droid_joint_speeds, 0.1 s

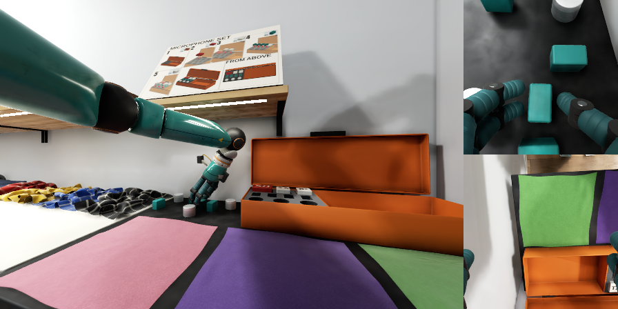R joints 159 -5 90 107 53 108 13, 394 -318 341, 0 0 -100, 0 100 0, 126, tips 0 -75 146, 12 74 147, -12 74 147. L joints 110 46 -80 67 -115 100 34, 656 260 31, 10 52 -85, 98 -18 0, 31, tips 0 25 146, 12 -23 147, -12 -24 147. Torso joints 349. Base. Head 15 0. Camera 178 23 183, 97 26 0, 26 -97 0

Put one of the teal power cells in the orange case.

[0.00, 0.00, 0.00, 0.00, 0.00, 0.00, 0.00, 0.00, 0.000, 0.000, 0.000, 0.000, 0.000, 0.000, 0.000, 0.000, 0.000, 0.00, 0.00, 0.00, 0.00, 0.00, 0.00, 0.00, 0.82, 0.000, -0.030, 0.000, 0.000, 0.024, 0.000, 0.000, 0.024, 0.000, 0.000, 0.000, 0.000, 0.00, 0.00, 0.00]
